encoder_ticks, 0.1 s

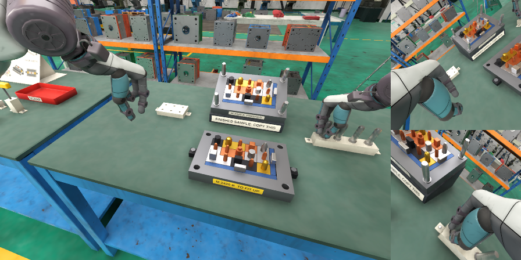R joints 134 56 -100 100 74 -54 35, 844 -258 53, 0 0 -100, 96 27 0, 5, tips 21 41 153, 34 64 155, 9 68 154. L joints 149 78 -97 132 78 -73 47, 614 299 170, 0 0 -100, -99 16 0, 6, tips 21 -39 153, 23 -78 155, 9 -54 92. Torso joints 282. Base. Camera 260 25 424, 76 23 -61, 29 -96 0
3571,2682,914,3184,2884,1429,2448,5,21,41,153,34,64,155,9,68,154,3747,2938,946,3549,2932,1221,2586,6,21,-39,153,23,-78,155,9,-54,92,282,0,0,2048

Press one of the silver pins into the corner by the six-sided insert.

3582,2683,925,3183,2898,1412,2440,0,22,51,151,32,57,153,8,64,152,3747,2938,946,3550,2932,1221,2586,6,21,-38,153,23,-77,155,8,-54,93,282,0,0,2048
